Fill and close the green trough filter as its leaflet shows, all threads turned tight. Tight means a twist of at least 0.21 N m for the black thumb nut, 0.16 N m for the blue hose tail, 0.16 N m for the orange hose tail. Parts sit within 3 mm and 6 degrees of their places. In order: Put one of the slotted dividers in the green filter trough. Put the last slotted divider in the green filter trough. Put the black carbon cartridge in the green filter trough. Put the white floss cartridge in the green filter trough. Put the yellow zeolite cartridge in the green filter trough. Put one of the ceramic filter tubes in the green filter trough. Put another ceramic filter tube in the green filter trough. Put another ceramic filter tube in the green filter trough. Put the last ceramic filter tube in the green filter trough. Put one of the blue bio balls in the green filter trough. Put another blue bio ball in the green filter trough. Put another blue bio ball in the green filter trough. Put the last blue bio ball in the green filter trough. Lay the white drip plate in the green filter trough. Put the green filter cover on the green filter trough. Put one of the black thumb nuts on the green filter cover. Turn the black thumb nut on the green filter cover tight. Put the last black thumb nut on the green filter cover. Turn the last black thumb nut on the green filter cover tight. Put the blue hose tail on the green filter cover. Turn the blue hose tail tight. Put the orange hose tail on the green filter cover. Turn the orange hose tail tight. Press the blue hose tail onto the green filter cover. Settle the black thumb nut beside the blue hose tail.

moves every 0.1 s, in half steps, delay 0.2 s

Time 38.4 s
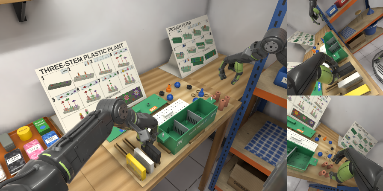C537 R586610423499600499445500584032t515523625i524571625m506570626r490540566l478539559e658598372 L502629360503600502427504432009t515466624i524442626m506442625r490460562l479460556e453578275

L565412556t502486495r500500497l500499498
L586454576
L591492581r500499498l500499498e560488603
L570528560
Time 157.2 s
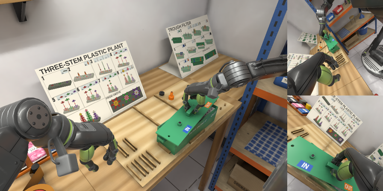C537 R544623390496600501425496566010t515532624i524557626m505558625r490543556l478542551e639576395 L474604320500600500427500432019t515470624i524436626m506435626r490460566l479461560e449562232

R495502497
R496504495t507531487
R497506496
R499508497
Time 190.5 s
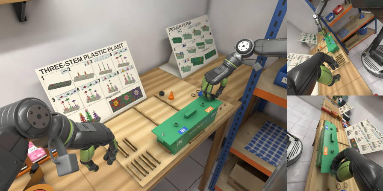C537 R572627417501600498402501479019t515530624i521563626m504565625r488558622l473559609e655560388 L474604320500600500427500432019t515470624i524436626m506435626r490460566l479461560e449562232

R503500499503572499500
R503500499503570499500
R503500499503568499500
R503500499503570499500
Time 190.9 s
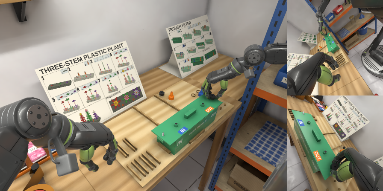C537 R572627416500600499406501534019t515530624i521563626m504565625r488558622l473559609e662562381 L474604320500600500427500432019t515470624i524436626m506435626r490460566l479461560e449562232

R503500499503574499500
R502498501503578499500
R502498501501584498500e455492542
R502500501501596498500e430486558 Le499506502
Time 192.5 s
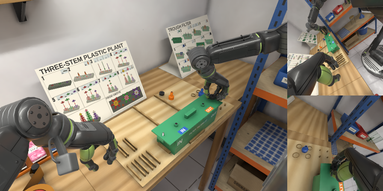C537 R572627418501600500597499525019t515529624i521562626m504564625r488558622l473559609e618557403 L474604321500600500427500432019t515470624i524436626m506435626r490460566l479461560e449563232

R501498498500490500500t500503499i500498499m500499499e498482499
R500496496500450500500t500499500i500501500m500501500r500501500l500501500e515478497 Le497496501
R499494497500408500500t500497500i500503500m500504500r500504500l500504500
R501492498500388500500t499495500i500506500m500505500r500507500l500507500
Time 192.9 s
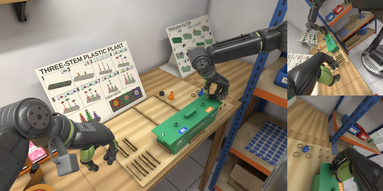C537 R572627418501600500595499532021t516528624i521563626m504564625r488558622l473559609e618556403 L474604320500600500427500432019t515470624i524436626m506435626r490460566l479461560e449563232

R502494496500382500500t499493500i500508499m500507500r500513500l499513500
R502494496500380500500t499496500m500504500r500509500l500511500
R502496496500382500500i500502500r500507500
R502496496500386500500
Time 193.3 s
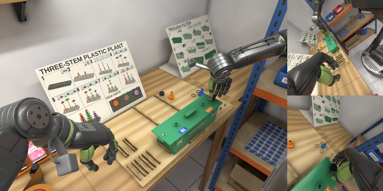C537 R572626417501600500541500591033t515523624i521571625m504571625r487568622l472569609e631554400 L474604320500600500427501432019t515470624i524436626m506435626r490460566l479461560e449562232

R502498496500392500500t500501500
R501496498501402503500
R502496501501412503500
R503496499501418503500
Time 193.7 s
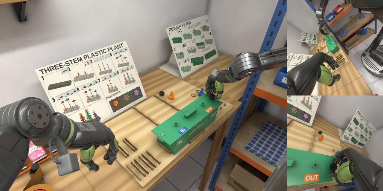C537 R572626416502600499461502592034t515522624i521571626m504572625r487572622l472573609e654559388 L474604320500600500427500432019t515470624i524436626m506435626r490460566l479461560e449562232

R503496499501422503500
R504496500502428501500
R504496502500430500500
R502498501499428502500
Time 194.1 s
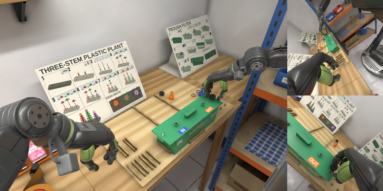C537 R572626416501600499416501555034t515523624i521571626m504572625r487572622l472573609e663562381 L474604320500600500427500432019t515470624i524436626m506435626r490460566l479461560e449562232

R500496500501426503500
R501496498500426500500
R501496498500422500500
R501498498500410500500
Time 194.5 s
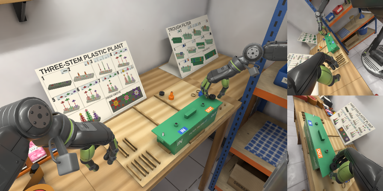C537 R572626417501600500400501505034t515523624i521571626m504572625r487572622l472573609e661561382 L474604321500600500427500432019t515470624i524436626m506435626r490460566l479461560e449562232

R501498498500396500500e428486550
R501498498500388500500
R500496500498384499500e399486552
R501498498498382499500
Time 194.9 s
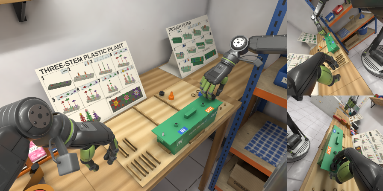C537 R573626417501600500421501439034t515523624i521571626m504572625r487572622l472573609e650559391 L474604321500600500427500432019t515470624i524436626m506435626r490460566l479461560e449562232

R500496500500382500500
R501500498501382498500e403488527
R501500498502382496500
R500500500502382496500e425484512
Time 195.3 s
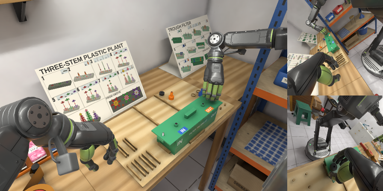C537 R573626418500600499495499400034t515523624i521571626m504572625r487572622l472573609e630558400 L474604321500600500427500432019t515470624i524436626m506435626r490460566l479461560e449562232

R500502500501382498500
R500502500501382498500e460486503
R501502498501394498500
R501500498501436498500
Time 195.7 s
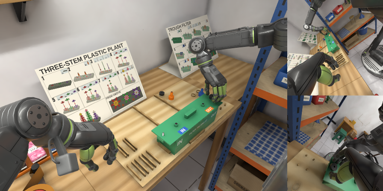C537 R572626418500600499573499432034t515523624i521571626m504572625r487572622l472573609e615555403 L474604320500600500427500432019t515470624i524436626m506435626r490460566l479461560e449562232

R500498500503478499500
hold
hold
Rt500507500i500494500m500493500r500494499l500493500
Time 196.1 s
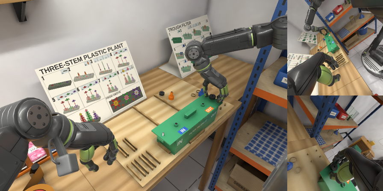C537 R572627418501600500594499466034t515523624i521571626m504572625r487572622l472573609e613553403 L474604320500600500427500432019t515470624i524436626m506435626r490460566l479461560e449562231

R501500498500502500500t500511500m500489500l500490500
Rt500507500i500493500m500493500r500494500l500495500
R501498498500502500500t500501500i500493500r500495500l500495500
R503498499500502500500t500505499i500496499m500498499r500493500l500496500
R501498498500510500500t501512496i499495498m500496498
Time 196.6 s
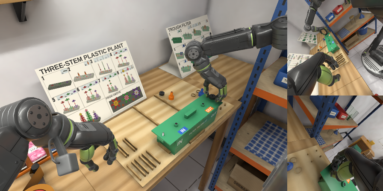C537 R572627418501600500594499465022t515529625i521566626m504565626r487566621l472565609e613553403 L474604320500600500427500432019t515470624i524436626m506435626r490460566l479461560e449562232

R501498498500550500500t501513496
R504498497500592500500
R505498496502612501500i500493498m500494498r500498500l500498500
R505498496502616501500t501513497i500492498e544512494
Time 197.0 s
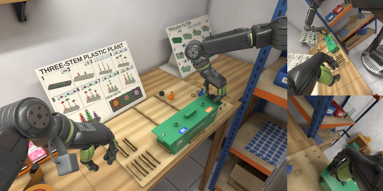C537 R572627418501600500587499451020t515530624i521564626m504565626r487560621l472562609e613554403 L474604320500600500427500432019t515470624i524436626m506435626r490460566l479461560e449562232

R505498496501618503500t501515496i500491498m500493498 L502498496
R502498496501616503500t501517495
R502498496500616500500e580502477
R502498496500616500500i499491497
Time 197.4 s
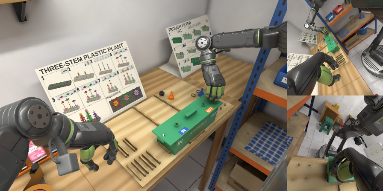C537 R573627418501600500520500402019t515530624i521564625m504565625r488558621l472560609e622557402 L474604320500600500427500432019t515470624i524436626m506435626r490460566l479461560e449562231

R501498498502616501500t502515496i499492498
R501498498502616501500t502516495i499491497m500492497
R501498498502610501500
R501498498504604502500
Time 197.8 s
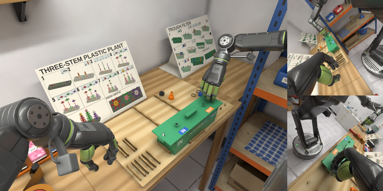C537 R573627417502600499438500421019t515531624i522564626m504565626r488558621l472560609e641559396 L474604320500600500427500432019t515470624i524436626m506435626r490460566l479461560e449562232

R498498499504594502500
R500498500502580501500
R500498500503572499500
R500498500503570499500
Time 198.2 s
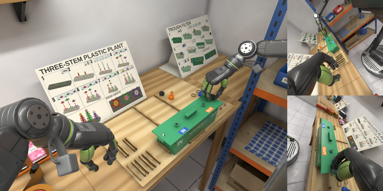C537 R572627417501600499401501487019t516531624i521564626m503565626r488558621l472560609e658561385 L474604320500600500427500432019t515470624i524436626m506435626r490460566l479461560e449562232

R500498500502570501500
R500498500502570501500
R502498501500570500500
R502498501500574500500
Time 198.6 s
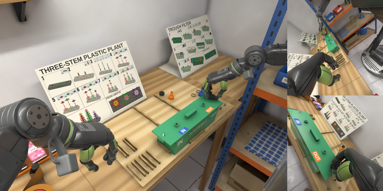C537 R572627416501600499408501539019t516531624i521564625m503565625r488558621l472560609e663562381 L474604320500600500427500432019t515470624i524436626m506435626r490460566l479461560e449562232

R502498501502576501500t499516495m501493498
R501498503503582499500
R501498503501596498500e434492555
R501498503500610500500
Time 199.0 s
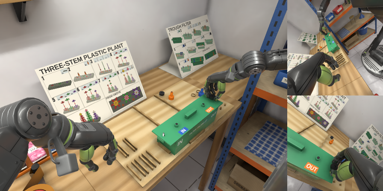C537 R572627416500600499440501580019t516531624i521564625m503565625r488558621l472560609e660561383 L474604320500600500427500432019t515470624i524436626m506435626r490460566l479461560e449562232

R501498503502616501500e392486565 Le498498499
R502498501502618501500e388484556
R504498502501618498500
R504498502499618497500e403500532
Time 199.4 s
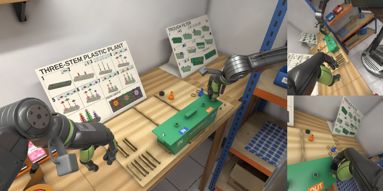C537 R571627417500600500513500599019t515530624i521563625m504564626r488558621l472560609e643560395 L474604320500600500427500432019t515470624i524436626m506435626r490460566l479461560e449562232

R504498500498618499500
R505498498498610499500e431488515 Le497500501
R504498497498570499500
hold
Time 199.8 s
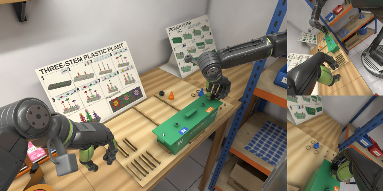C537 R571627418501600501584499554019t514530624i521563625m504564626r488558621l472560609e623560402 L474604320500600500427500432019t515470624i524436626m506435626r490460566l479461560e449562232

Rt502514496i499494498
R502498496500500500500t502512497i499495499m500494498
Rt502514496m500493497
Rt502516495i500493498
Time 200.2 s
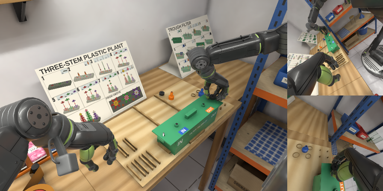C537 R572627418501600500597499526019t514530624i521563625m504565626r488558621l472560609e618558403 L474604320500600500427500432019t515470624i524436626m506435626r490460566l479461560e449562231

Rt501512497i500494498m501495498e496490500
R504498497t500504499i500498499m500498499
R505496496499492502500t500499500i500501500m500501500r500501500l500501500e503488499
R503494495499452502500t500497500i500503500m500503500r500504500l500504500e518478496
